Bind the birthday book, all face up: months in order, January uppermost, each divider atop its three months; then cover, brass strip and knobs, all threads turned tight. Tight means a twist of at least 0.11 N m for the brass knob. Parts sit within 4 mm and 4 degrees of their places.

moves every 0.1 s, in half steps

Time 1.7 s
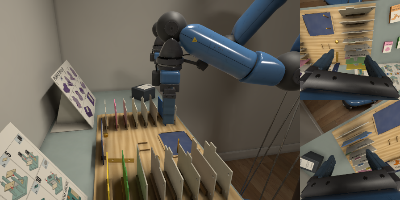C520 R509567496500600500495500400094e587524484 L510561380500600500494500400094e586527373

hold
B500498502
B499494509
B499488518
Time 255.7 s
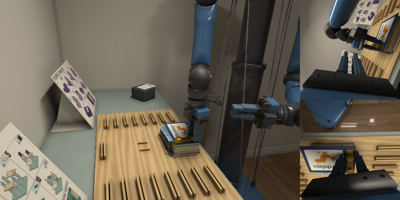C520 R540603418500600500547500412031e559558495 L567569405400496509497599513016e663559470

R500498500500384500500
R500500500500384500500
R500500500500384500500
R500500500500384500500
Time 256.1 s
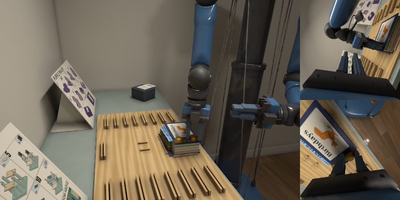C520 R540603418500600500598500481031e559558495 L567569406400496509497599513016e663559470

R500498500500384500500
R500498500500384500500
R500498500500384502500
R500500500500382502500
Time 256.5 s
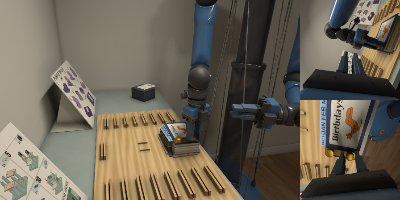C520 R540603418500600500577500564031e559558494 L567569406400496509497599513016e663559470

R500500500500382500500
R500498500500384500500
R500498502500384500500
R500500502500384500500
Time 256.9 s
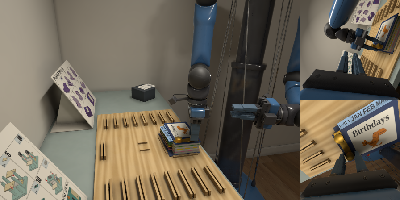C520 R540603418500600500499500600031e559558494 L567569405400496509497599513016e663559470

R500500500500384500500
R500498500500384500500
R500498500500392500500
R500500500500432500500
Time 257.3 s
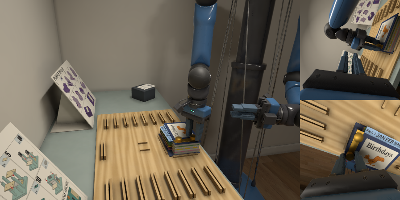C520 R540603418500600500424500565031e559558494 L567569406400496509497599513016e663559470

R500500500500476500500
hold
hold
R500500500498500500469
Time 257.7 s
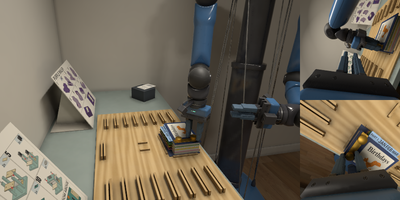C520 R540603418500600500417500556031e559558494 L567569406400496509497599513016e663559470

hold
hold
hold
hold
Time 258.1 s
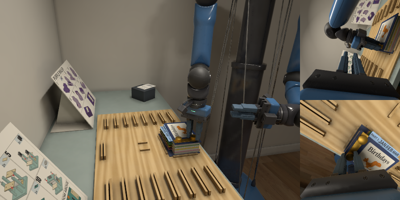C520 R540603418500600500417501556024e559558494 L567569406400496509497599513016e663559470

hold
R500498500502526500500
R500500500502574500500
R500500500500606500500
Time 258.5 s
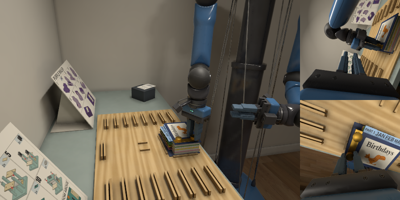C520 R540603418500600500443500582024e559558494 L567569406400496509498599513016e663559470

R500500500500616500500
R500500500500616500500
R500500500500616500500
R500500500500616500500
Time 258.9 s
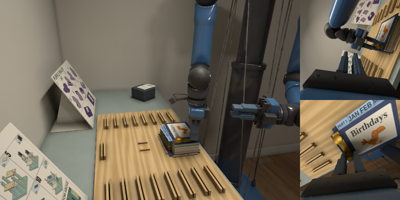C520 R540603418500600500527500596024e559558494 L567569406400496509497599513016e663559470

R500500500500616500500
R500500500500618500500
R500500500500618500500
R500500500500616498500
